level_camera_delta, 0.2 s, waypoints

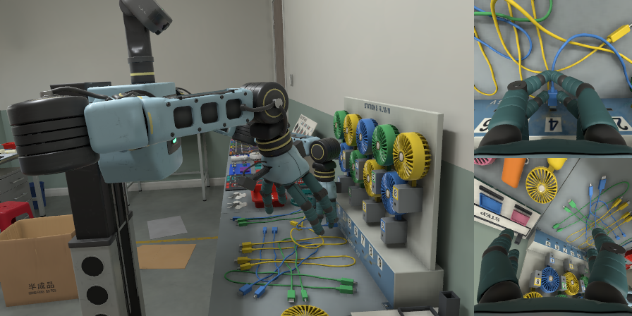R 97 250 637, 27 94 19, -56 0 83, 112, tips 19 -66 131, 19 66 131, -19 66 131, -19 -66 131. L 230 438 1018, -3 100 0, 2 0 100, 0, tips 19 1 130, 19 -7 132, -19 -13 131, -19 13 131. Base. Camera 1288, -1 22 98, 100 7 0

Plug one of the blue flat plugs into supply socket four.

R500500500500500500500i500500500r500500500 L510504500501499501500t500468475i500547453m500546460r500454460 B500500500
